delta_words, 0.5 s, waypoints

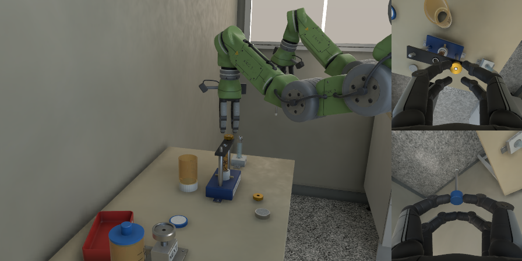R 302 269 1385, -20 94 28, -82 0 -57, 17, tips 19 -16 131, 18 17 131, -18 5 130, -18 -6 130. L 100 337 1063, 0 100 -1, 1 1 100, 18, tips 19 17 147, 18 -17 147, -18 -16 146, -18 17 147. Base. Camera 519, 0 31 95, 100 0 0

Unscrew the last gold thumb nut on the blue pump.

R near 1 close 15t500514492i504477485m500479485r500520485 L right 1 down 21 near 1 tipaway 0 close 1t500498500i500501500m500501500r500499500 B500500500
